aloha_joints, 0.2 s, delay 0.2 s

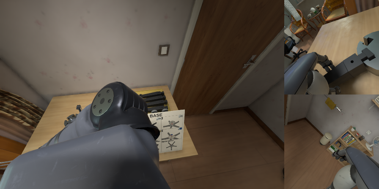R joints -3 124 19 121 101 -55 45, 463 -312 549, 0 0 -100, 100 0 0, 96, tips 15 -12 123, 21 106 124, 4 106 125, -13 107 122, -28 104 102. L joints -56 0 58 88 22 -88 144, -244 489 40, -6 10 -99, 90 44 -1, 45, tips 15 -17 124, 23 -77 125, 5 -77 124, -10 -40 59, -22 -40 54. Torso joints 876. Base. Head 72 48. Camera 75 74 786, 21 64 -74, 95 -32 0
[-0.983, 0.001, 1.005, 1.539, 0.387, -1.528, 2.520, 0.47, 0.015, -0.017, 0.124, 0.023, -0.077, 0.125, 0.005, -0.077, 0.124, -0.010, -0.040, 0.059, -0.022, -0.040, 0.054, -0.047, 2.162, 0.323, 2.119, 1.762, -0.968, 0.787, 1.00, 0.015, -0.012, 0.123, 0.021, 0.106, 0.124, 0.004, 0.106, 0.125, -0.013, 0.107, 0.122, -0.028, 0.104, 0.102, 0.876, 0.000, 0.000, 0.000, 1.250, 0.838]

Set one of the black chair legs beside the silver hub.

[-1.021, -0.017, 1.039, 1.601, 0.434, -1.560, 2.489, 0.46, 0.015, -0.018, 0.125, 0.023, -0.076, 0.125, 0.006, -0.076, 0.125, -0.010, -0.040, 0.063, -0.021, -0.039, 0.058, -0.045, 2.158, 0.320, 2.119, 1.761, -0.968, 0.785, 1.00, 0.015, -0.012, 0.123, 0.021, 0.106, 0.124, 0.004, 0.106, 0.125, -0.013, 0.107, 0.122, -0.028, 0.104, 0.102, 0.876, 0.000, 0.000, 0.000, 1.250, 0.838]
